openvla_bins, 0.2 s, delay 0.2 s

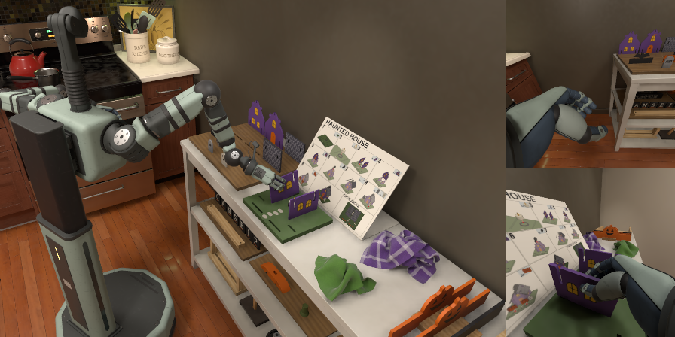R 106 49 1498, 69 37 63, 51 37 -78, 1, tips 13 36 104, 19 49 105, 3 49 104, -10 55 102. L -659 -218 1900, 55 83 6, -57 43 -70, 33, tips 13 -16 104, 18 -62 105, 3 -63 105, -10 -63 102. Base. Camera 943, 3 -84 -54

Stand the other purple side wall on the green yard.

131 130 128 129 124 135 0 128 128 128 128 128 128 128 128 128 128 128 128 128 128 128 128 128 128 107 128 128 128 128 128 128 128 128 128 128 128 128 128 128 128
